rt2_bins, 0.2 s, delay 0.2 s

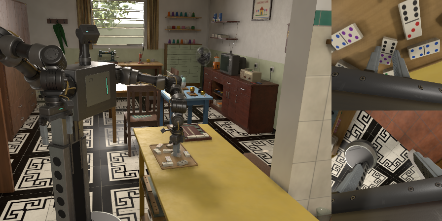R 353 -541 344, 0 0 -100, 0 -100 0, 110. L 540 175 24, 0 0 -100, 3 100 0, 26. Base. Camera 1114 -1291 734, -39 88 -28, 91 41 2

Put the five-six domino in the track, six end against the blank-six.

0 128 128 128 128 128 128 0 127 133 143 128 128 115 254 128 128 128
